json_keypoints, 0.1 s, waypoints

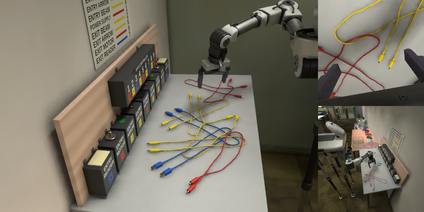R 595 -158 113, 15 -25 -96, 84 54 -1, 110. Base. Camera 516 1052 643, 24 -85 -47, -97 -23 -8
{"arm": {"points": [576.6, -128.1, 228.1, 540.2, -193.0, 113.7, 649.6, -122.9, 112.9]}, "base": [0.0, 0.0, 0.000]}

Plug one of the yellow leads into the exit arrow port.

{"arm": {"points": [588.6, -135.5, 223.1, 569.1, -189.8, 108.6, 644.7, -141.1, 108.0]}}
